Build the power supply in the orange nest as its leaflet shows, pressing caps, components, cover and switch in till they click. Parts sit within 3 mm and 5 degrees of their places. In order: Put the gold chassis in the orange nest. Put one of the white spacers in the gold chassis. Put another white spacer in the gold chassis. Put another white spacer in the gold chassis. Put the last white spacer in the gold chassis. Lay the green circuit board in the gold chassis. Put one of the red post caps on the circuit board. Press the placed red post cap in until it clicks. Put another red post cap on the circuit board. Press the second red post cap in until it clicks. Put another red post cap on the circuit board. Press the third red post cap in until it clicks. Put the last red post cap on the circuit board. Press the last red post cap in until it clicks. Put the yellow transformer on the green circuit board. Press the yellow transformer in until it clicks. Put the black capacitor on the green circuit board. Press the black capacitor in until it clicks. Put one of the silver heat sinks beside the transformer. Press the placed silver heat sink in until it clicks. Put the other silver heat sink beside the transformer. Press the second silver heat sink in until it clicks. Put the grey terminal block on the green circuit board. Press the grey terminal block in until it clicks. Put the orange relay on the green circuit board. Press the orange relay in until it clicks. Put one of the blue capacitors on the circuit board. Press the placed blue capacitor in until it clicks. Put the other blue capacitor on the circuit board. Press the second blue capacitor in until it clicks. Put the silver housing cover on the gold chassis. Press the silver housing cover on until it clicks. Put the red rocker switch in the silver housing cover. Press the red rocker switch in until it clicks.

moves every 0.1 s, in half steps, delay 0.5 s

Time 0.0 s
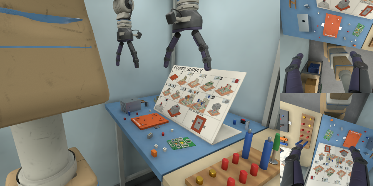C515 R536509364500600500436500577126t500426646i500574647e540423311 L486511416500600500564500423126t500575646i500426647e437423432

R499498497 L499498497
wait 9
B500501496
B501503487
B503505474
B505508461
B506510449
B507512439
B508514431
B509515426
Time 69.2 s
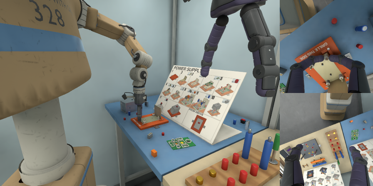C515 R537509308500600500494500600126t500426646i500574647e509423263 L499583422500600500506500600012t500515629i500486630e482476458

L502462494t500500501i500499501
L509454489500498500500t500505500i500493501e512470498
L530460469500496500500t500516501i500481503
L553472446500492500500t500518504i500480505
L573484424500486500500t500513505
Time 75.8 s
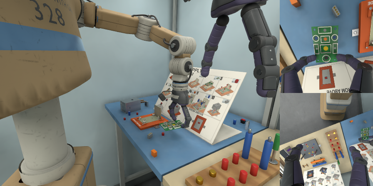C515 R537509308500600500494500600126t500426646i500574647e509423263 L537568390501600500469500595050t500533633i500467634e506472426

L447508584499490502500
L458524563
L476536537502496501500
L489542517
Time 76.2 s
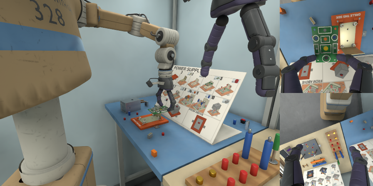C515 R537509308500600500494500600126t500426646i500574647e509423263 L526561410501600500460501592050t500533633i500467634e495466447

L494544504
L497536497
L497526497
L498512499
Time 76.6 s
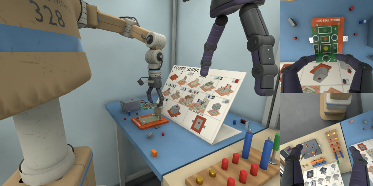C515 R537509308500600500494500600126t500426646i500574647e509423263 L518566424501600500456501590050t500533633i500467634e485468457

L498502499
hold
hold
hold
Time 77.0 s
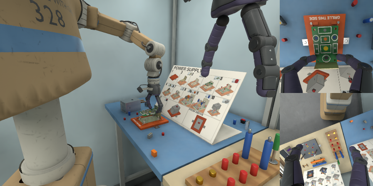C515 R537509308500600500494500600126t500426646i500574647e509423263 L517574425500600500455500589050t500533633i500467634e486473456

L499496497
L500496496
L500496494
hold
L499496497
hold
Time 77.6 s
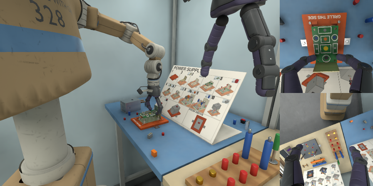C515 R537509308500600500494500600126t500426646i500574647e509423263 L517575425501600500455500589050t500533633i500467634e486473456

hold
hold
hold
hold
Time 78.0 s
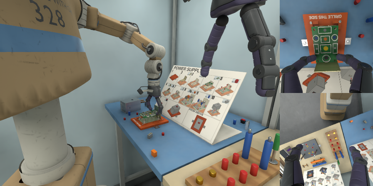C515 R537509308500600500494500600126t500426646i500574647e509423263 L518575425501600500455500589050t500533633i500467634e486474455

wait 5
L496498498
L496502498498500499500
L494504498
L496504498497498501500
L496504498
L499504497
L497504497
L497504497
L496504498
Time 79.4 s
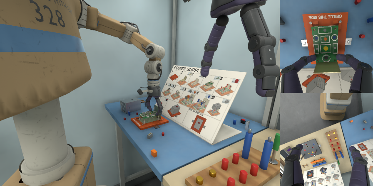C515 R537509308500600500494500600126t500426646i500574647e509423263 L517576425501600499455501589050t500533633i500467634e486474456

L498502499
hold
hold
hold
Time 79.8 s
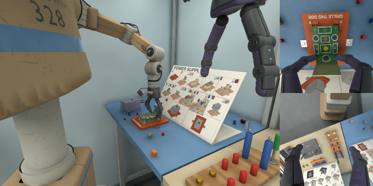C515 R537509308500600500494500600126t500426646i500574647e509423263 L517578425500600498454502589050t500533633i500467634e486475455

L497500497
L497504497
L499504497
hold
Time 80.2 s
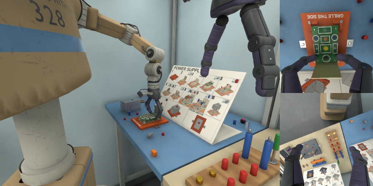C515 R537509308500600500494500600126t500426646i500574647e509423263 L517579425500600498455502589050t500533633i500467634e486476455

L499498497
Lt500491497i500514495
Lt500497499i500505499
L497494497t500501502i500499502
L497492497t500502503i500497504
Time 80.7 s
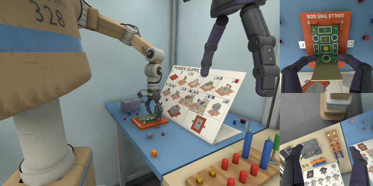C515 R537509308500600500494500600126t500426646i500574647e509423263 L517580425500600498455501589050t500533633i500467634e486476455

L498492499t500501501i500499501
L498490499t500504504i500496504
L498490499t500503503
L498492499i500497503
hold
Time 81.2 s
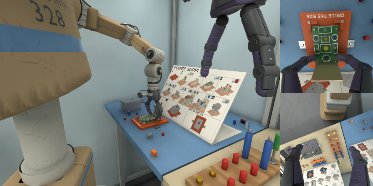C515 R537509308500600500494500600126t500426646i500574647e509423263 L517580425500600498455502589051t500534634i500466635e486476455

hold
Lt500501501
hold
L496496498
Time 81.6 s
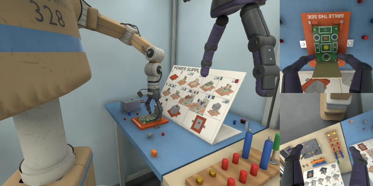C515 R537509308500600500494500600126t500426646i500574647e509423263 L517578425500600498455502589059t500538638i500462639e486476455

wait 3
L496482498
L489468500t500498497i500506492e497476507
L461460499501498498500t500488491i500512491e481474520
L430462501500496500500
L403474505502494501500i500510497
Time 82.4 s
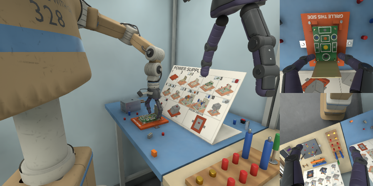C515 R537509308500600500494500600126t500426646i500574647e509423263 L517578425500600498454502589060t500539639i500462639e486475455

L387486505502492501500i500506499
L383502505502492501500i500505500
L393512507501492503500t500498500i500505500
L415522506501494503500t500497500i500505500
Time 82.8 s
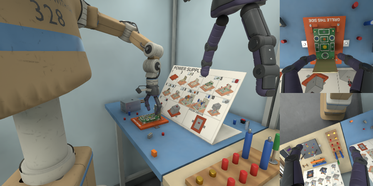C515 R537509308500600500494500600126t500426646i500574647e509423263 L512572425501600499454502589045t500532634i500470632e481471460

L440528503t500492500
L467528501500498500500t500495499i500502499
L488524502t500496500i500501500
L498514499t500501499i500503499
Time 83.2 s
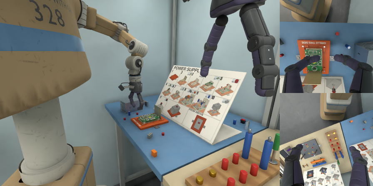C515 R537509308500600500494500600126t500426646i500574647e509423263 L489571427501600500449501586033t500527630i500477631e467472468

Lt500497498i500509496
Lt500499499i500502499
Lt500499501i500497501
hold
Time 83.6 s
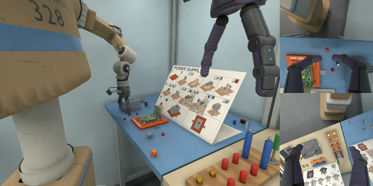C515 R537509308500600500494500600126t500426646i500574647e509423263 L479577428500600500447500585023t500521630i500481630e462474469

Li500496502
hold
hold
hold
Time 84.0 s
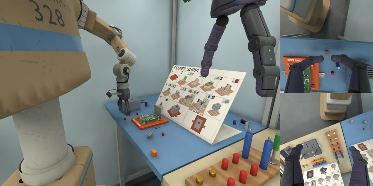C515 R537509308500600500494500600126t500426646i500574647e509423263 L479579429500600500447500585016t500519628i500487628e462475469

L499502497
L499510497
L497520497
L497524497e514508493
L498522499
L498518499t500494500i500505500
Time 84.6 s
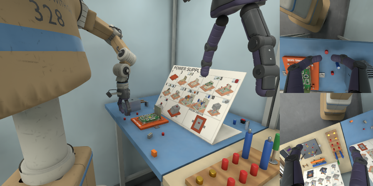C515 R537509308500600500494500600126t500426646i500574647e509423263 L479579429500600500447500585021t500519630i500482631e463475469

L497514497
L499508497i500505500
Lt500497500i500505500
Lt500497500i500505500
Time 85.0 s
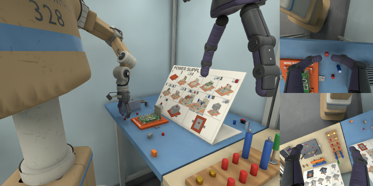C515 R537509308500600500494500600126t500426646i500574647e509423263 L479583428500600500447500585021t500519630i500482631e465477468

Li500505500
Lt500501499i500502498
Lt500499497i500505496
Lt500497497i500507495
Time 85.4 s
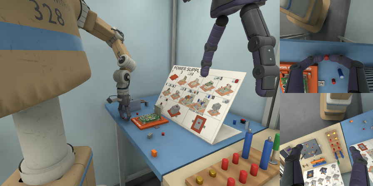C515 R537509308500600500494500600126t500426646i500574647e509423263 L479587429500600500447500585011t500514630i500486631e465479467

L496500498
L497502497t500495498
Li500506497
hold
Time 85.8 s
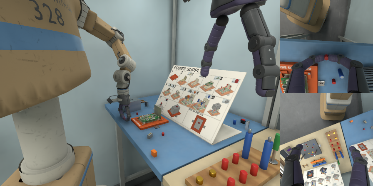C515 R537509308500600500494500600126t500426646i500574647e509423263 L479587429500600500447500585009t500514630i500488631e465479467

L498498499
hold
L498496499
L498492499
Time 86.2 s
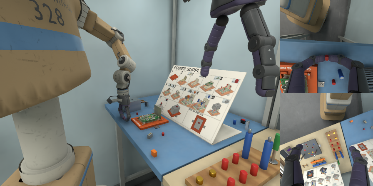C515 R537509308500600500494500600126t500426646i500574647e509423263 L479587428500600500447500585007t500513629i500490629e465479467

L499484497
L502472496
L510462496
L534448492
L559438488
L580444486500498500500
